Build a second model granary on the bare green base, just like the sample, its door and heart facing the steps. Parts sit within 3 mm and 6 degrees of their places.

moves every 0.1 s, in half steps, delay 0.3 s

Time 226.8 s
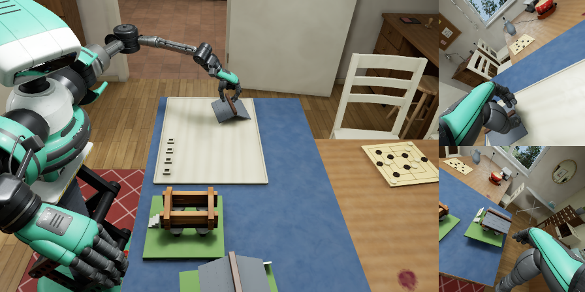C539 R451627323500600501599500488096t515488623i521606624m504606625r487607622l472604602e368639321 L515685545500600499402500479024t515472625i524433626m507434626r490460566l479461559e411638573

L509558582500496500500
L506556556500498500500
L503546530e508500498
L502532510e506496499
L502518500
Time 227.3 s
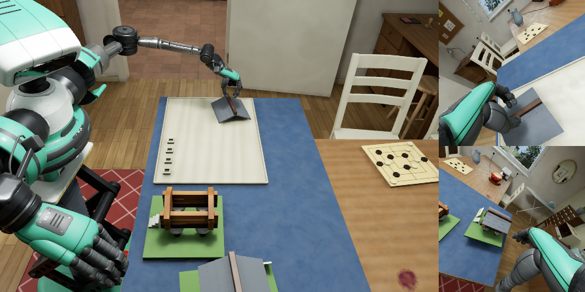C539 R451626324500600501599500488096t515488623i521606624m504606625r487607622l472604602e368639321 L518699574500600499403500476024t515472625i524433626m507434626r490460566l479461559e410641573

hold
hold
hold
L500518502
L502532501t500495500i500504500m500503500
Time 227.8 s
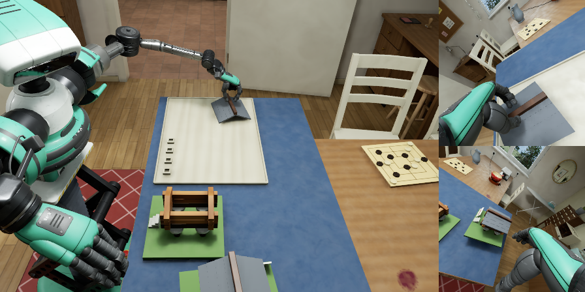C539 R451627323500600501599500488096t515488623i521606624m504606625r487607622l472604602e368639321 L519706578500600500403500476024t515472625i524433626m507434626r490460566l479461559e412641572

L502528500t500493500i500506500m500506500
L502512500i500507500
L500506500t500493499i500507499m500506499
Lt500498499i500507499m500506499
Lt500497499i500502500m500501500
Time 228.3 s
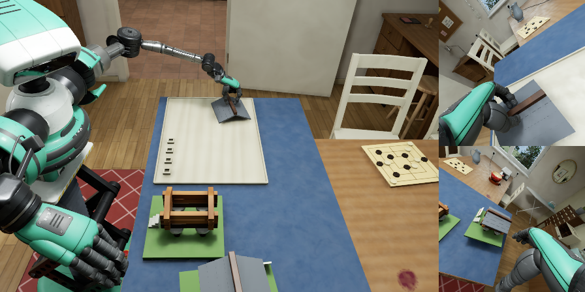C539 R451627324500600501599500488096t515488623i521606624m504606625r487607622l472604602e368639321 L519710578500600500403500476016t515468625i524437626m507437626r490460566l479461559e413642572

L500502500t500491497i499504499m499503499r500500499
Lt501483495i498506498m499504498r500500497l500500497
Lt502479493i498508497m499507497
Lt502481493i498509496m500507496r500500497
L500500500m500508496r500500497l501499498
L500490500l501499498
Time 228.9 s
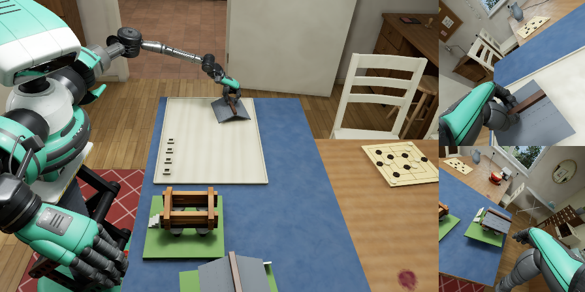C539 R451627323500600501599500488096t515488623i521606624m504606625r487607622l472604602e368639321 L519711578500600500403500476010t515466625i524441626m506441625r490460565l479460559e413642572

L500478500t502482494i499510497r500500497l501499498
L500478500r500499497l500500498
L498486500
L500492500r500499497l500500498
hold
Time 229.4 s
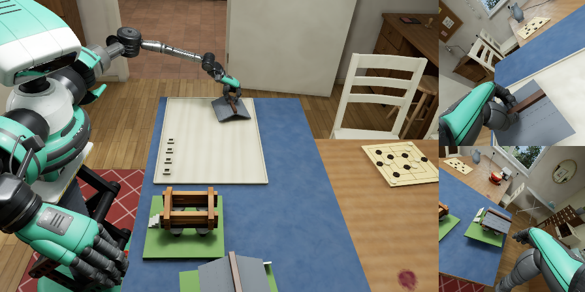C539 R451627324500600501599500488096t515488623i521606624m504606625r487607622l472604602e368639321 L519708578500600500403500476009t515465624i524441626m507440625r490460560l479459554e412641572

hold
L500502500r500499499l500499499
L500498498
L498480490500502500500
L495458479500506500500r500499499
L489442449500516500500
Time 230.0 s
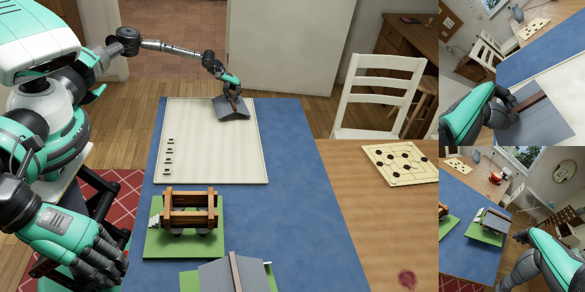C539 R451627324500600501599500488096t515488623i521606624m504606625r487607622l472604602e368639321 L519706578500600500403500476009t515465625i524441626m507441625r490459557l478459552e412641572

L483436418500524500500
L479438394500532500500
L476446382500536500500
L475454378498538500500
L474462374499540502500
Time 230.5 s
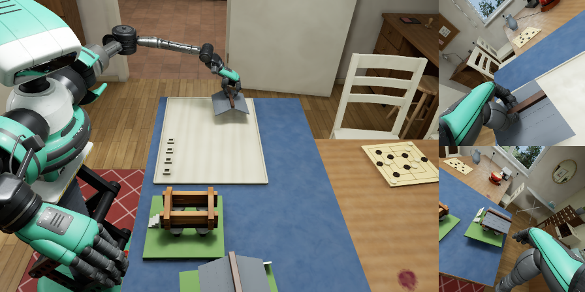C539 R451627324500600501599500488096t515488623i521606624m504606625r487607622l472604602e368639321 L516693565501600500401501489009t515465625i524441626m507441625r490458556l478458551e407639574

L474466373499540502500
L475470370498540500500
L475472370498540500500e531486490
L473476371499540502500t503482493r499499500e538482486
L473476371500540500500e545482482
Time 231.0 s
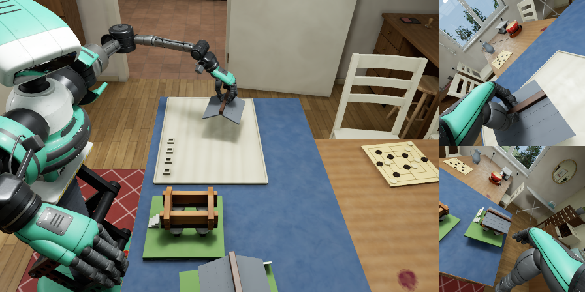C539 R451627324500600501599500488096t515488623i521606624m504606625r487607622l472604602e368639321 L510682536500600500402500520009t515465625i524441626m507441625r490458556l478458551e408639574

L473482371500540500500e550486479
L473482371498540500500e557484471
L473484371498540500500e560480466
L473486371498540500500
L473486369498540500500
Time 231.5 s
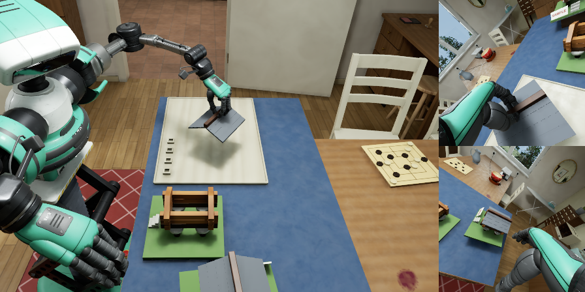C539 R451627324500600501599500488096t515488623i521606624m504606625r487607622l472604602e368639321 L503676502501600500416500554009t515465624i524441626m507441625r489457556l478458551e418635570

L473488369498540500500
L473492371498540500500e570484433
L473496371498538500500e566480426
L475496370498538500500e564486418
L473500371498540499500t503482494i497511496e560492411
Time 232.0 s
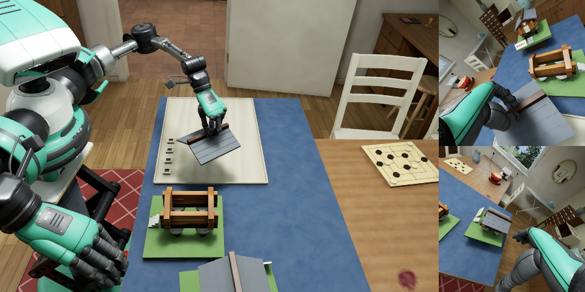C539 R451626324500600501599500488096t515488623i521606624m504606625r487607622l472604602e368639321 L495671464500600500444500583009t515465624i524441626m507441625r489457556l478458551e439631554

L472506373500540498500e556502403
L475510378500538500500e546504404
L478520390498534500500e538508404
L483526418498524499500
L487536448498516500500
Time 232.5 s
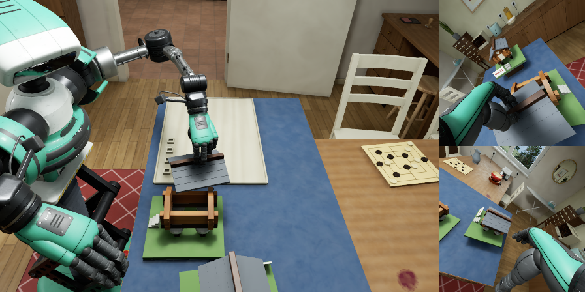C539 R451627323500600501599500488096t515488623i521606624m504606625r487607622l472604602e368639321 L487671430500600500477500597009t516465624i524441626m507441625r489457556l478458551e454630529

L494532477
L499524494
L502512501500500498500
L500506502
hold
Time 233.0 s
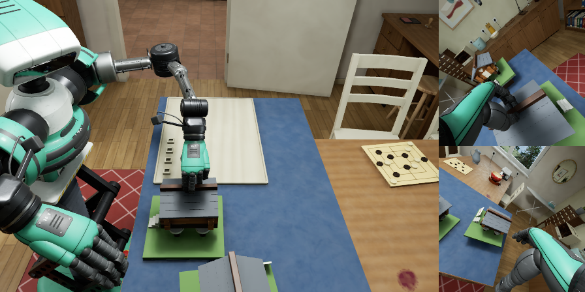C539 R451627323500600501599500488096t515488623i521606624m504606625r487607622l472604602e368639321 L484677414499600500494500600009t516465624i523441626m507441625r489457556l478458551e458633518

hold
L500500502
L500500502498502507500
L501500504497506513500
L500506502497506511500
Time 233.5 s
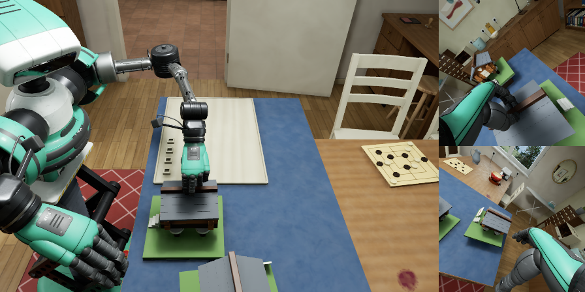C539 R451627323500600501599500488096t515488623i521606624m504606625r487607622l472604602e368639321 L484679414500600500494500600009t516465624i523441626m507441625r489457556l478458551e458634518

L500510500
L502510500500500502500
L502506501
L500508500501500498500
L498510500500500494500
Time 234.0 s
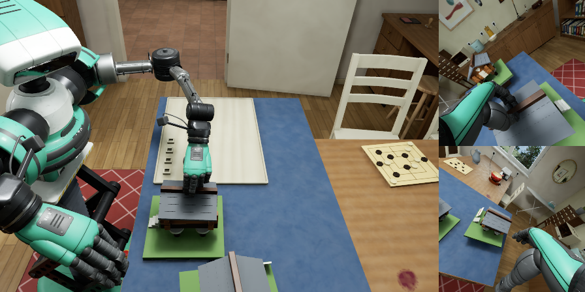C539 R451627323500600501599500488096t515488623i521606624m504606625r487607622l472604602e368639321 L484680414493600498497502600009t516465624i523441626m507441625r489457556l478458551e458637518

L498510500500500494500
L496510501500500494500
L496510499500500494500
L498510500
L498506500500500498500
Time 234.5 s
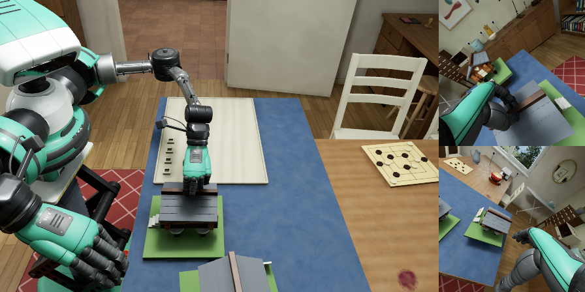C539 R451627323500600501599500488096t515488623i521606624m504606625r487607622l472604602e368639321 L484682415496600499497501600009t516465624i523441626m507441625r489457556l478458551e458637518

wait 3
L500504500t501491497i499505498m499504498
Lt499500500i500501500m500501500
Lt500501500i500499500m500499500
Lt500501500i500498500m500498500
Lt500502500i500498500m500497500
L500504502t500502500i500497500m500497500
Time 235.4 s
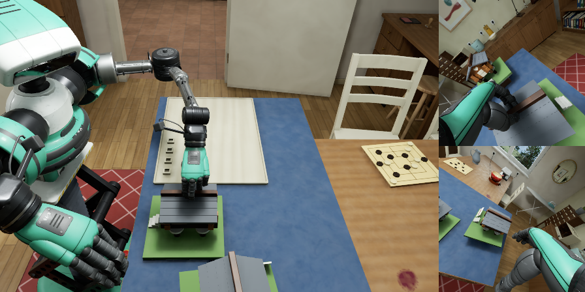C539 R451627323500600501599500488096t515488623i521606624m504606625r487607622l472604602e368639321 L484683414499600498497502600012t515466625i524440626m507440625r489457556l478458551e458637518

Lt500506500i500494500m500494500r500502503l500501501
L500502500m500496500r500501503l501503503
Li500497500r500502507l501502505
Lr500500504l501501503
Ll500500502
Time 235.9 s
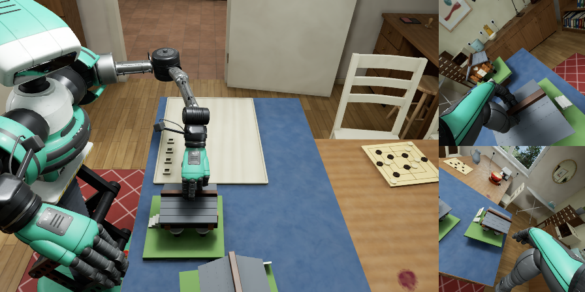C539 R451627323500600501599500488096t515488623i521606624m504606625r487607622l472604602e368639321 L484684415499600499497501600023t515472625i523434626m507434625r490458558l478460553e458637519

Lr500500502l500500502
hold
L500500500r500500502
Lr500500502l501500502
L500498500
L500490500
L500476500r500501501l500500501e500478498
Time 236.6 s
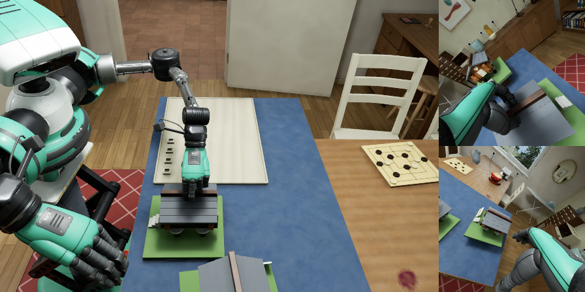C539 R451627323500600501599500488096t515488623i521606624m504606625r487607622l472604602e368639321 L484683414498600498497501600025t515473625i523433626m507434625r490459564l478461558e458637518

L500454515e496466509
L497428538
L497418569
L496426598
L495446617t500505500i500495500m499495500
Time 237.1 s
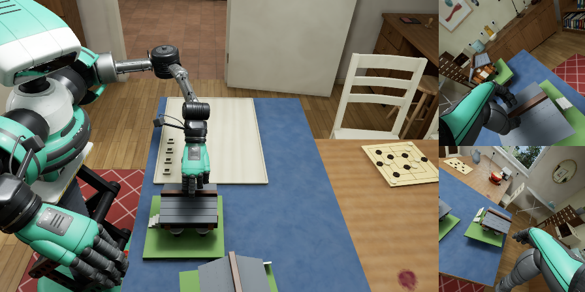C539 R451627323500600501599500488096t515488623i521606624m504606625r487607622l472604602e368639321 L484678415498600499497501600025t515473625i524433626m507434625r490460566l479461560e458634519

L496462621t500508500i500492500m499492500e455488590
L496480608
L497492585m500496500
L496506559
L498512533
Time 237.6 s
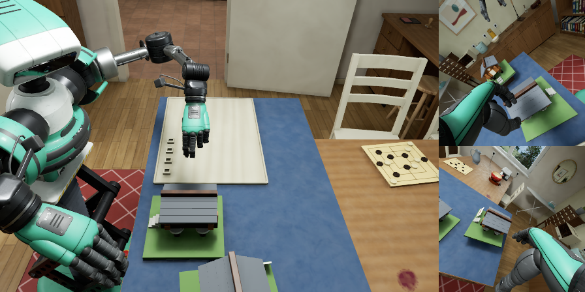C539 R451627324500600501599500488096t515488623i521606624m504606625r487607622l472604602e368639321 L483660443499600498497502600036t515478625i524428626m506428625r490460566l478461560e447629543

L500512516
hold
L500504500
hold
hold
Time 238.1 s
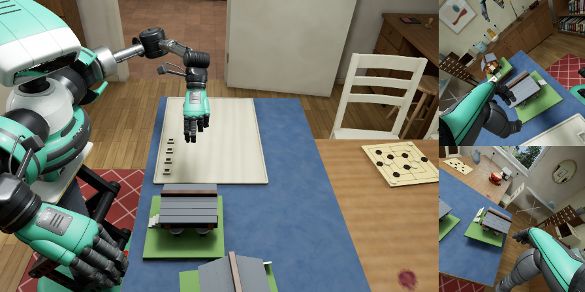C539 R451627323500600501599500488096t515488623i521606624m504606625r487607622l472604602e368639321 L483661454499600498497502600041t515481625i524426626m506426625r490460566l478461560e443632549

hold
hold
hold
hold
hold
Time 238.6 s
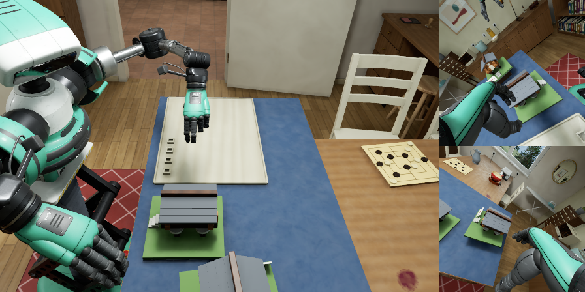C539 R451627323500600501599500488096t515488623i521606624m504606625r487607622l472604602e368639321 L483661454499600499497501600041t515481625i524426626m506426625r490460566l478461560e443632549

hold
hold
hold
hold
hold
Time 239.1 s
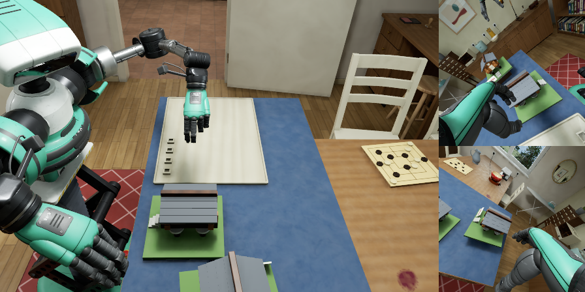C539 R451627323500600501599500488096t515488623i521606624m504606625r487607622l472604602e368639321 L483661454499600499497501600041t515481625i524426626m506426625r490460566l478461560e443632549

done
